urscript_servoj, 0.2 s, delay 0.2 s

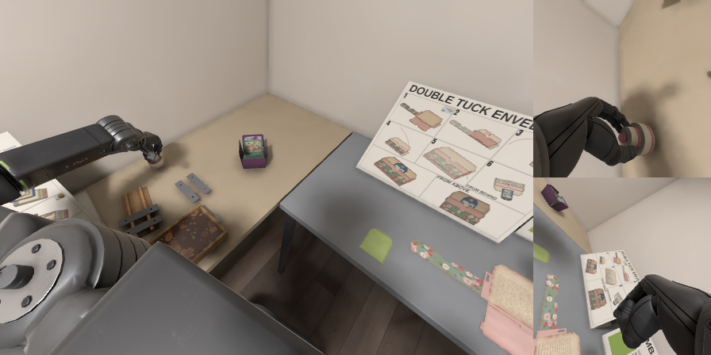R joints 107 118 -106 130 99 -28 -37, 407 -396 193, 54 -1 -84, 70 55 45, 0, tips 18 37 67, 15 39 104, 5 36 62, -8 33 56, -19 32 50. L joints 102 110 -115 105 -131 49 -156, 351 627 60, -11 32 -94, -95 -31 0, 26, tips 13 -18 105, 20 -57 106, 6 -57 106, -9 -34 50, -18 -34 46. Torso joints 667. Base. Head 30 50. Camera 117 39 533, 56 32 -77, 50 -87 0
servoj([1.8612, 2.0578, -1.8547, 2.2627, 1.7303, -0.4943, -0.6429]) # right
rq_move(255) # right
set_thumb([0.018, 0.037, 0.067]) # right
set_index([0.015, 0.039, 0.104]) # right
set_middle([0.005, 0.036, 0.062]) # right
set_ring([-0.008, 0.033, 0.056]) # right
set_little([-0.019, 0.032, 0.050]) # right
servoj([1.7798, 1.9280, -2.0134, 1.8403, -2.2928, 0.8474, -2.7235]) # left
rq_move(173) # left
set_thumb([0.013, -0.018, 0.105]) # left
set_index([0.020, -0.057, 0.106]) # left
set_middle([0.006, -0.057, 0.106]) # left
set_ring([-0.009, -0.034, 0.050]) # left
set_little([-0.018, -0.034, 0.046]) # left
set_torso([0.667])
set_base([0.000, 0.000, 0.0000])
set_head([0.5226, 0.8744])

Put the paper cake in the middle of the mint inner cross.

set_index([0.015, 0.040, 0.104]) # right
set_ring([-0.009, 0.033, 0.056]) # right
set_little([-0.018, 0.033, 0.051]) # right
servoj([1.7714, 1.9398, -1.7951, 1.9064, -2.1707, 1.0343, -2.8248]) # left
rq_move(221) # left
set_thumb([0.013, -0.027, 0.103]) # left
set_index([0.020, -0.052, 0.105]) # left
set_middle([0.006, -0.053, 0.105]) # left
set_ring([-0.009, -0.035, 0.050]) # left
set_little([-0.017, -0.034, 0.045]) # left
set_base([0.000, 0.000, 0.0003])
